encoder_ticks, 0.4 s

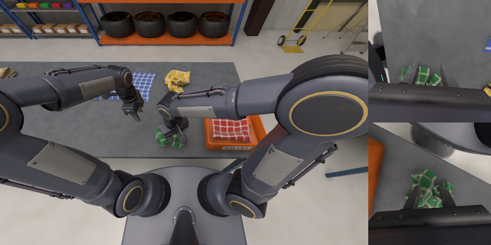R joints -53 28 -2 112 -14 57 30, 288 40 934, 0 0 -100, -51 86 -1, 41. L joints -19 12 -13 109 -20 63 -75, 395 223 956, 0 0 -100, 100 0 0, 46. Torso joints 452. Base. Head 0 58. Camera 41 1 1451, 53 0 -85, 0 -100 0
1451,2364,2027,3320,1885,2698,2387,41,1834,2181,1896,3289,1823,2764,1196,46,452,0,0,2048,2047,2707

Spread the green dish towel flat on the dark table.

1405,2398,1989,3348,1909,2636,2578,41,1846,2188,1891,3284,1824,2755,1181,46,452,0,0,2048,2047,2707
